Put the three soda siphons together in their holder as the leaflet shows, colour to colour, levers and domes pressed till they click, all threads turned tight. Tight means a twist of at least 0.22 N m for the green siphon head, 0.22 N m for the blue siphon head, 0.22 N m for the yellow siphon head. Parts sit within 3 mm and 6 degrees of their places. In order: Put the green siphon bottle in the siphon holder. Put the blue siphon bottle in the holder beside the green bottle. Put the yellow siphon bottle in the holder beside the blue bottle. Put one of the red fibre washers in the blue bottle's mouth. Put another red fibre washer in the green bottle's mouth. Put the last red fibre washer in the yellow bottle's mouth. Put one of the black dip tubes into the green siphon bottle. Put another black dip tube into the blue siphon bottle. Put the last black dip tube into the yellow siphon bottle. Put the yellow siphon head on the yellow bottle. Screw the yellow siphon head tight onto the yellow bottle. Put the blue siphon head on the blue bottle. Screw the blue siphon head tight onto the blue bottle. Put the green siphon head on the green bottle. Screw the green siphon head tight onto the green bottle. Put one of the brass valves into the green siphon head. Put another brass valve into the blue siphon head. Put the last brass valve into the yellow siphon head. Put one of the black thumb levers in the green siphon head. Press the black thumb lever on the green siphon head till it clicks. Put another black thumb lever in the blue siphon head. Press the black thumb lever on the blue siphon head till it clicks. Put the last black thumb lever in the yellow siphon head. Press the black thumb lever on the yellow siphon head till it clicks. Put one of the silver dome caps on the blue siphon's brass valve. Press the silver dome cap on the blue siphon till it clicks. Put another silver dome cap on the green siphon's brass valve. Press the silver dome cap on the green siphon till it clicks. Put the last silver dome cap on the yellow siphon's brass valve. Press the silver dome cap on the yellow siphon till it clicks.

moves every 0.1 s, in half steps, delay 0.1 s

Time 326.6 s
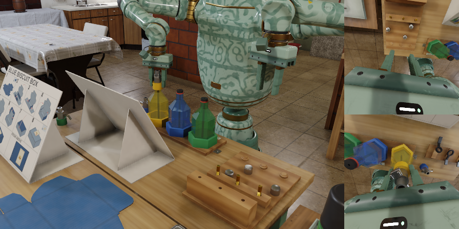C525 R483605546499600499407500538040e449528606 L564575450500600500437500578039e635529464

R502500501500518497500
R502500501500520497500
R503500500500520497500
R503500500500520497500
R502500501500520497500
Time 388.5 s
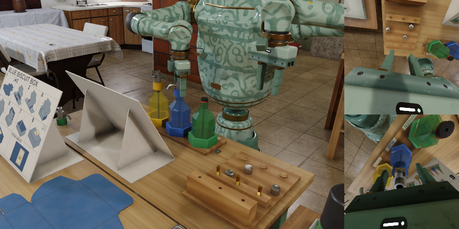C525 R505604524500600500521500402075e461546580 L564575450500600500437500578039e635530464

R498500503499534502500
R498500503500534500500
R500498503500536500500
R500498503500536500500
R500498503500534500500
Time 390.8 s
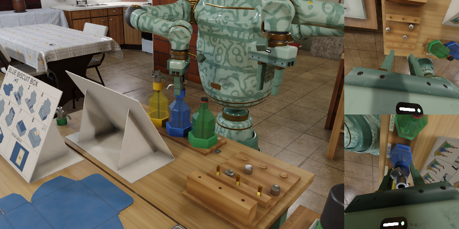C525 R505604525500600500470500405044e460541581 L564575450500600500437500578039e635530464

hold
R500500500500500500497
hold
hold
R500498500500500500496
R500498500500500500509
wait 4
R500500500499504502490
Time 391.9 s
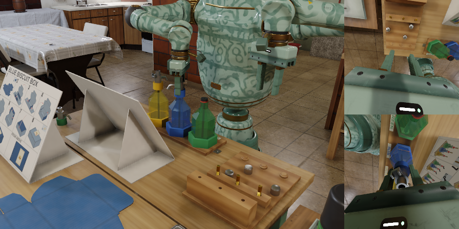C525 R505604525500600500470500405040e460541581 L564575450500600500437500578039e635530464

R500500500499508502500
R500498500500510500500
R500498500500518500500
R500500500500548500500
R500500503500582500500e503480500
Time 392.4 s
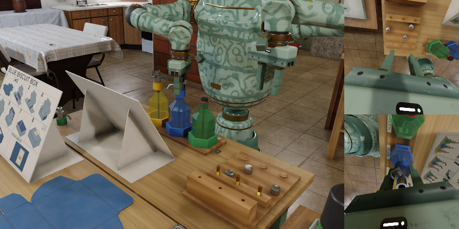C525 R505604525500600500458500409040e461540580 L564575450500600500437500578039e635530464

R500500503500598500500
R500500500501600498500
R500500500501598498500
R502500501500592500500
R502500501500560500500
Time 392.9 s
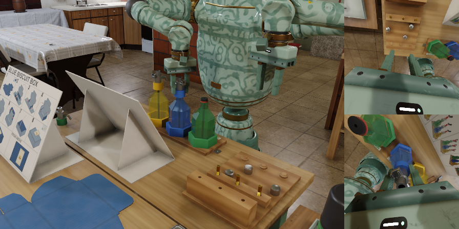C525 R505604525500600500403499477040e462532580 L564575450500600500437500578039e635529464

hold
hold
hold
R499500502498514499500
R499500502498528499500
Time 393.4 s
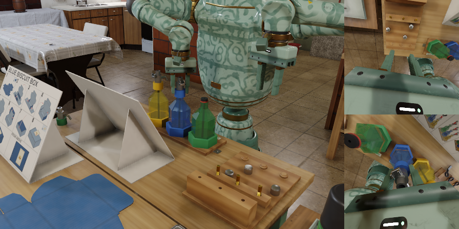C525 R505604525499600500400499495040e463529579 L564575450500600500437500578039e635529464

R500500500501530498500
R500500500500524500500
R502500501500520500500
R500500500500520500500
R500500500501520498500
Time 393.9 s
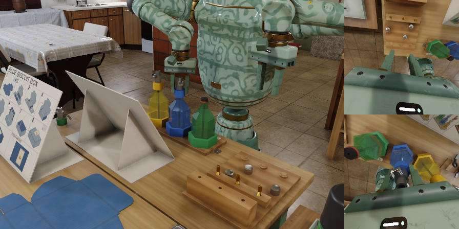C525 R505604525499600500401499517040e463527579 L564575450499600500437500578039e635529464

R500500500500498500500
hold
hold
hold
hold
R500500500500496500500
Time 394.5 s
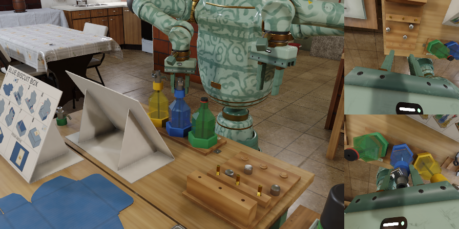C525 R505604525499600500402499519040e464526579 L564575450499600500437500578039e635529464

R500500500500492500500
R502500501500488500500
R500500500500486500500
R500500500500486500500
R500498500500486500500
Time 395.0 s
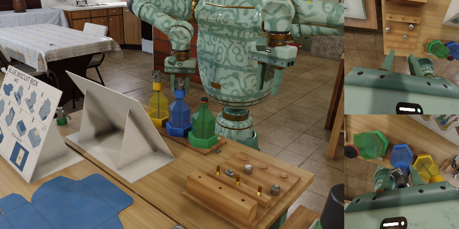C525 R505604525499600500401499513040e463527579 L564575450500600500437500578039e635529464

R500498500500484500500
R500498500500482500500
R500498500500480500500
R500498500500474500500
R500498500499446502500
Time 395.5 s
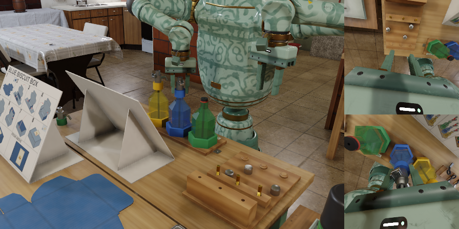C525 R505604525499600500400499497040e463529579 L564575450500600500437500578039e635529464

R500498500499416502500
R500498500499402502500
R500498500499402502500
R500498500499400502500
R500498500499400502500
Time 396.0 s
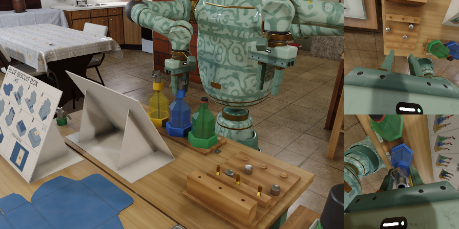C525 R505604525500600500427500431040e461536580 L564575450500600500437500578039e635529464

R500498500499400502500
R500498500499402502500e499536502
R500498500499400502500
R500498500499408502500
R500498500499442502500
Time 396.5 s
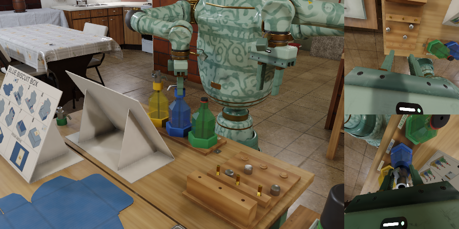C525 R505604525500600500512500401040e461545581 L564575450500600500437500578039e635530464

hold
hold
hold
R500498500499500502510
R500498500499500502504
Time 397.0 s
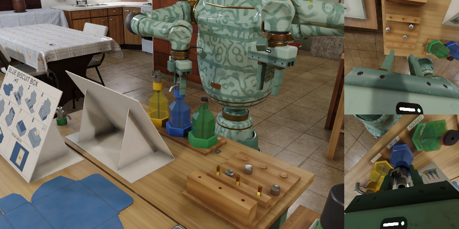C525 R505604525500600500537500407040e461547581 L564575450499600500437500578039e635530464

hold
hold
R502500501500500500531
R501498498
hold
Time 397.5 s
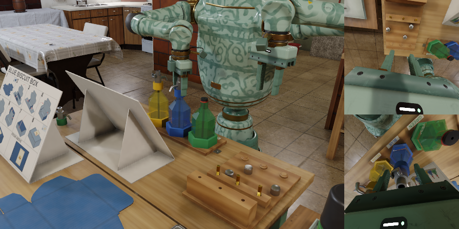C525 R505604524499600500537500407075e461547581 L564575450500600500437500578039e635530464

R502500497
R501500498
hold
hold
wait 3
R502500501500500500468
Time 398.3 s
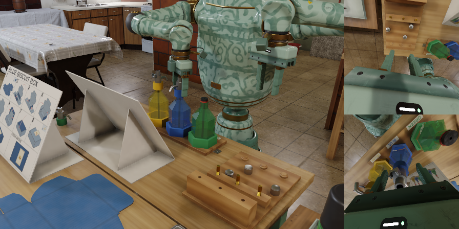C525 R505604524499600500537500407075e461547580 L564575450500600500437500578039e635530464

hold
hold
hold
R501498498500500500532
hold
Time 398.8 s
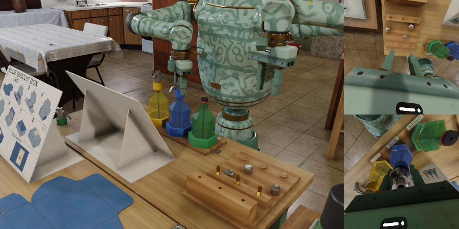C525 R505604524499600500537501407043e461547580 L564575450500600500437500578039e635530464

hold
hold
R499500502
hold
hold
hold
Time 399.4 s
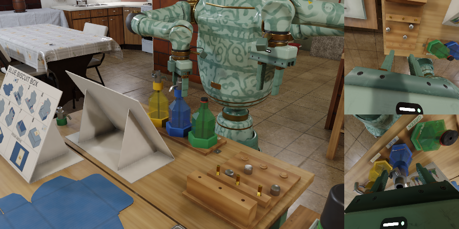C525 R505604524499600500537501407075e461547580 L564575450500600500437500578039e635530464

R502498501500500500467
hold
hold
R500500500
R500500500500500500532
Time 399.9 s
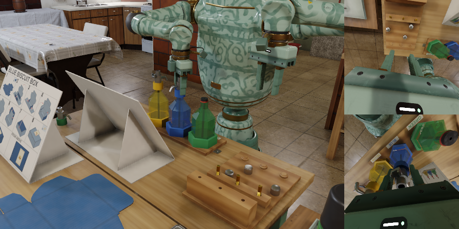C525 R505604524499600500537501407042e461546580 L564575450500600500437500578039e635530464

hold
hold
hold
R500500500497500500468
hold
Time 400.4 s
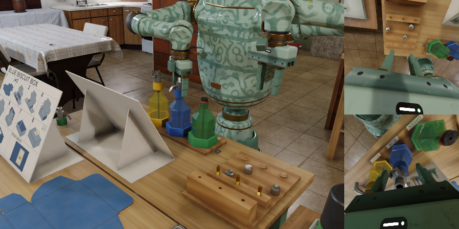C525 R505604524499600500537501407074e461546580 L564575450500600500437500578039e635530464

R502498501500500500500
hold
R500498500500500500532
R500500500
hold
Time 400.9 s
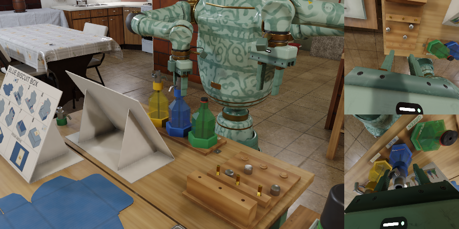C525 R505604524499600500537500407074e461547580 L564575450500600500437500578039e635530464

hold
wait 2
R499498504
R497498508
R496500509
R499500509
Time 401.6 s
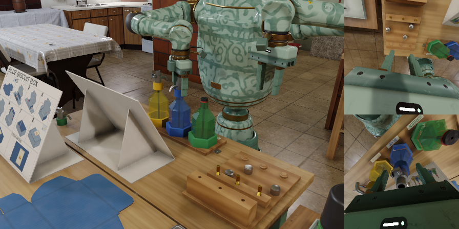C525 R504604525499600500537500407075e461547581 L564575450500600500437500578039e635530464

hold
R500498503
hold
hold
hold
R500500500500500500470
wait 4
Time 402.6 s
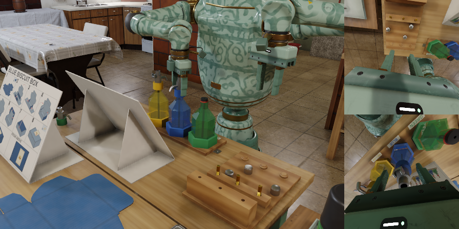C525 R504604526499600500537500407075e460547582 L564575450500600500437500578039e635530464

hold
hold
hold
R500498503500500500530
hold
hold
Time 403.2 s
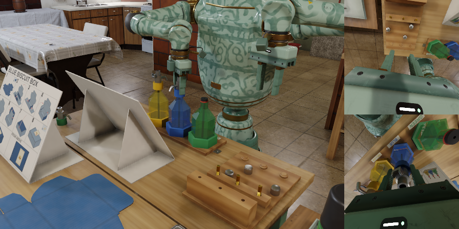C525 R504604525499600500537500407050e460547582 L564575450500600500437500578039e635530464

R500500500
hold
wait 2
R502498501500500500469
hold
hold
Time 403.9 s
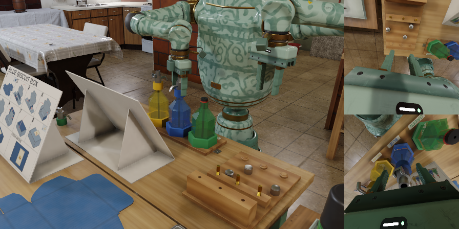C525 R504604526499600500537500407070e460546582 L564575450500600500437500578039e635530464

hold
R499500502500500500531
hold
hold
hold
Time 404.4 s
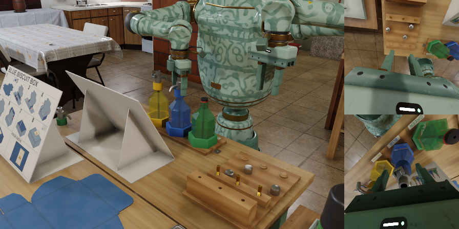C525 R504604526499600500537500407075e460547582 L564575450500600500437500578039e635530464

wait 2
R503500500
R502500497500500500481
R504500495
hold
R501498498
R500498500500500500492
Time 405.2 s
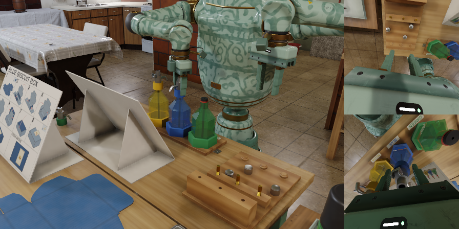C525 R505604525499600500537500407056e461547581 L564575450500600500437500578039e635530464

hold
hold
hold
R500500500500500500497
hold
R502500501500500500497
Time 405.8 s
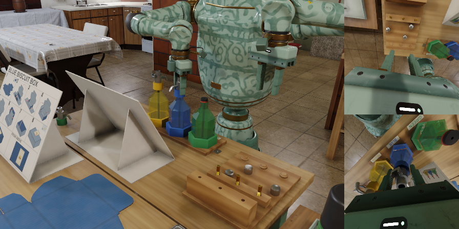C525 R505604525499600500537500407045e461547581 L564575450500600500437500578039e635530464

hold
R502498501500500500497
hold
R500498500
hold
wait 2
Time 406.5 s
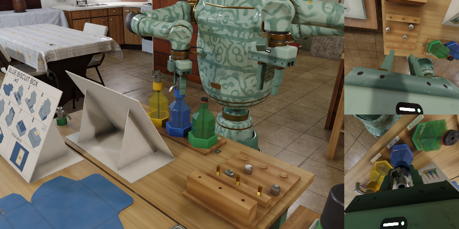C525 R505604525499600500537500407041e461547581 L564575450500600500437500578039e635530464

R500498500500504500490
R500498500500508500490
R500498500500510500490
R502498501500518500500
R502498501500546500500e500490500
R502498501498576499500
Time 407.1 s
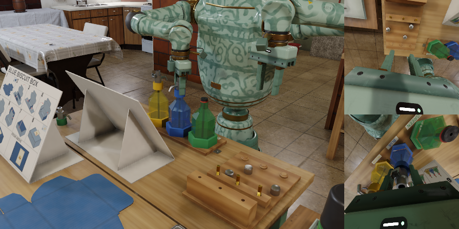C525 R505604524499600500528500404040e461546581 L564575450500600500437500578039e635530464

R502500501498592499500
R502500501498594499500
R500500500498594499500
R500500500498594499500
R502500501498596499500
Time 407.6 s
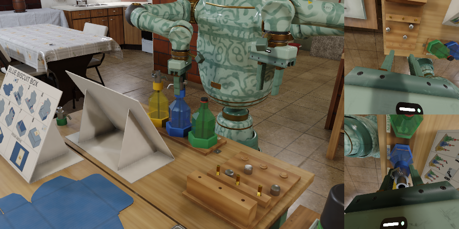C525 R505604525499600500450500413040e461538580 L564575450500600500437500578039e635529464

R500500500500596500500
R500500500500594500500e505474496
R500500500500588500500
R500500500499554502500
hold
